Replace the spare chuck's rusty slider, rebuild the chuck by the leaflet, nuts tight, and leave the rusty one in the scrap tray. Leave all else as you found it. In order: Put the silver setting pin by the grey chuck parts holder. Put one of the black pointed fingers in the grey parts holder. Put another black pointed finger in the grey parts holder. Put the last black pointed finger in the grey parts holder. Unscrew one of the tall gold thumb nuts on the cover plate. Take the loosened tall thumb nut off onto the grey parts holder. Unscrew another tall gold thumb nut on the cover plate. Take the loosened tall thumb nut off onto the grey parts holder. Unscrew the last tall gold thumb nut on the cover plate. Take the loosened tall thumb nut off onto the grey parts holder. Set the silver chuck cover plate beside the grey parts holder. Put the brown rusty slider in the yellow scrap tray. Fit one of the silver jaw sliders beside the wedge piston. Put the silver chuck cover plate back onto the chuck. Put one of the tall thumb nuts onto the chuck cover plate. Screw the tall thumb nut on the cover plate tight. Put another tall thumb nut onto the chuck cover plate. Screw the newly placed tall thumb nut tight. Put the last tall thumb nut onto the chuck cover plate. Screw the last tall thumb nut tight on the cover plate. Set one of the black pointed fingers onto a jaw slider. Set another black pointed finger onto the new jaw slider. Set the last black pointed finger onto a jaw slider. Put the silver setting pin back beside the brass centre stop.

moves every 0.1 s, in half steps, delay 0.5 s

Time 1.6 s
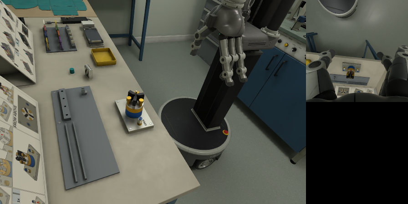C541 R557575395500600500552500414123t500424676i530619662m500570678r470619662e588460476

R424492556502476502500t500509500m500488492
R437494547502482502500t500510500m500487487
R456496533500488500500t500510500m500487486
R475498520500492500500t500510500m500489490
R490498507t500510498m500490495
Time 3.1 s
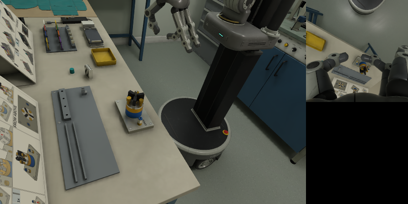C541 R522572421500600500580500440031t500466658i530619662m500520660r470619662e580459488

R496504496t500506500 B548502539
Rt500505500 B554502543
R502500498t500500499m500499500 B556502543
R500500500t500502498i500504497m500494497r500504497 B554502542
Rt500499500i500506495m500499500r500506495 B547502537
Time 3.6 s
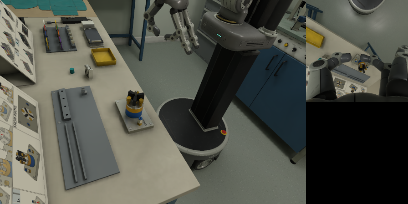C541 R519571415500600500582500443021t500474658i530619662m500518660r470619662e576459485

Rt500503499i500504497m500496498r500504497 B536501528
Rt500502501i500503497m500503502r500503497 B523501517
R500498504
hold
hold
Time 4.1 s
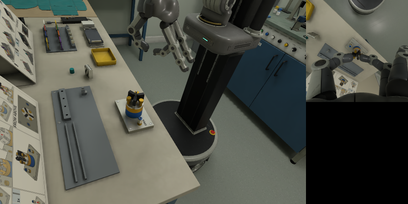C541 R509572386500600500590500457013t500478657i530620661m500515659r470620661e555459465

hold
hold
hold
R500502500500498500500
R496516494500492500500
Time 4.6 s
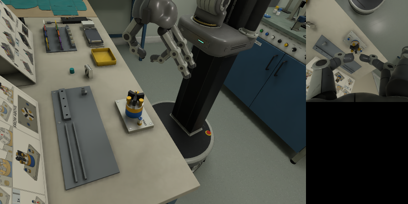C541 R508572378500600500592500461013t500480658i530625657m500517660r470625657e548459457

R491532491500482500500
R485546485500472500500
R483558481500468500500
R483562481500466500500
R485556481498468500500
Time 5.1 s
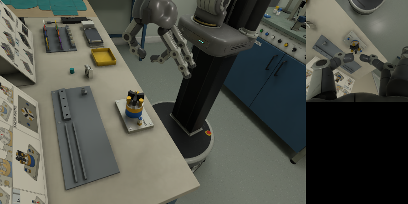C541 R507573378500600500593500463014t500480658i530625657m500517660r470625657e548459457

R489540487498476502500
R493524492498486502500
R498510496498494500500
R498502500
R498500502500500500500
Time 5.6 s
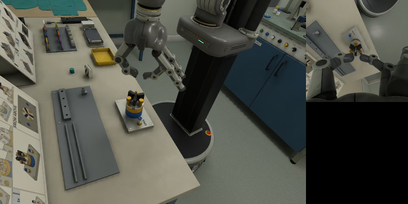C541 R503587373501600501599499490014t500480658i530625657m500517660r470625657e539465450

hold
hold
R502516498
R504532498
R504534498
